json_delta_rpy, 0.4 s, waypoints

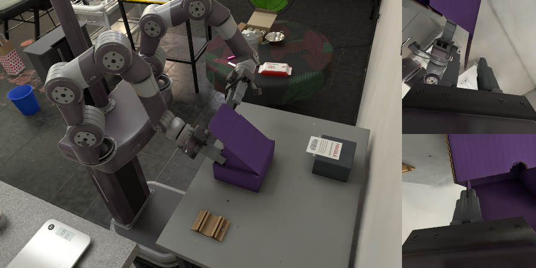R 442 -54 108, 89 -1 -46, 2 100 2, 2. L 422 104 206, 11 -99 -12, 66 -2 75, 34. Base. Camera 726 -637 868, -36 61 -70, 90 42 -10

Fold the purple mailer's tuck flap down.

{"right": {"position": {"x": 0.4, "y": -0.3, "z": -0.7}, "rotation": {"roll": 0.3, "pitch": 0.3, "yaw": -0.1}, "grip": 0.06}, "left": {"position": {"x": -3.7, "y": -15.4, "z": -2.1}, "rotation": {"roll": -0.4, "pitch": -0.2, "yaw": 0.8}, "grip": 0.30}}
